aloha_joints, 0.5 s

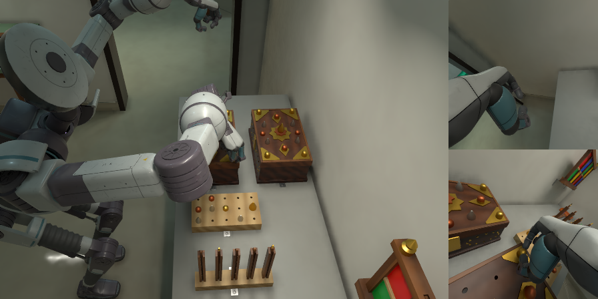R joints 147 15 -110 107 -97 101 -37, 688 35 144, 1 1 -100, 57 -82 0, 5, tips 24 39 133, 28 74 135, 9 56 79. L joints 151 83 -83 112 70 -103 60, 622 557 376, -1 0 -100, -77 -64 0, 10, tips 24 -37 133, 26 -79 135, 9 -54 93. Torso joints 290. Base. Camera 587 -807 1130, 6 66 -74, 100 -6 2
[2.633, 1.446, -1.450, 1.953, 1.225, -1.801, 1.047, 0.08, 0.024, -0.037, 0.133, 0.026, -0.079, 0.135, 0.009, -0.054, 0.093, 2.565, 0.261, -1.913, 1.874, -1.684, 1.756, -0.644, 0.05, 0.024, 0.039, 0.133, 0.028, 0.074, 0.135, 0.009, 0.056, 0.079, 0.290, 0.000, 0.000, 0.000]

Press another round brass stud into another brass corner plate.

[2.633, 1.447, -1.450, 1.954, 1.225, -1.800, 1.047, 0.09, 0.024, -0.036, 0.133, 0.026, -0.079, 0.135, 0.009, -0.054, 0.093, 2.574, 0.258, -1.919, 1.873, -1.674, 1.752, -0.649, 0.00, 0.027, 0.065, 0.119, 0.032, 0.049, 0.120, 0.009, 0.056, 0.079, 0.291, 0.000, 0.000, 0.000]
